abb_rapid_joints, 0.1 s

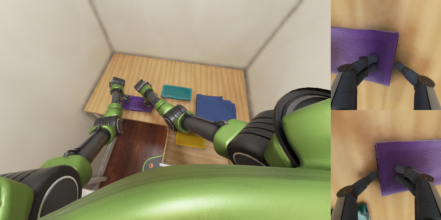R joints -27 34 47 -21 -103 -44, 579 5 848, 5 15 -99, 34 93 16, 40, tips 0 -29 146, 12 28 147, -12 28 146. L joints -4 33 48 -31 -74 -99, 660 218 848, -6 -15 -99, 34 93 -16, 40, tips 0 29 146, 12 -28 146, -12 -28 147. Torso joints 728. Base. Head -12 64. Camera 97 -12 1712, 43 -9 -90, -21 -98 0
T_ROB_R: MoveAbsJ [-26.9,33.5,46.5,-21.1,-102.7,-43.8], vmax, fine, tool0;
T_ROB_R: g_MoveTo 40.3;
T_ROB_R: Set_thumb [0.0,-29.3,145.5];
T_ROB_R: Set_index [11.5,28.3,147.1];
T_ROB_R: Set_middle [-11.5,27.8,146.3];
T_ROB_L: MoveAbsJ [-3.7,33.0,47.6,-31.0,-73.6,-99.2], vmax, fine, tool0;
T_ROB_L: g_MoveTo 39.6;
T_ROB_L: Set_thumb [0.0,28.9,145.5];
T_ROB_L: Set_index [11.5,-27.6,146.3];
T_ROB_L: Set_middle [-11.5,-28.0,146.6];
Set_torso [727.6];
Set_base [0.0,0.0,0.0];
Set_head [-12.1,63.9];

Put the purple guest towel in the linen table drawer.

T_ROB_R: MoveAbsJ [-26.9,34.2,44.1,-20.9,-101.0,-43.1], vmax, fine, tool0;
T_ROB_R: Set_thumb [0.0,-29.1,145.0];
T_ROB_R: Set_index [11.5,28.2,147.1];
T_ROB_R: Set_middle [-11.5,28.1,146.4];
T_ROB_L: MoveAbsJ [-3.7,33.4,45.5,-31.3,-72.2,-98.2], vmax, fine, tool0;
T_ROB_L: Set_thumb [0.0,29.2,145.6];
T_ROB_L: Set_index [11.5,-27.9,147.0];
T_ROB_L: Set_middle [-11.5,-27.5,147.3];
Set_base [0.0,0.2,0.0];
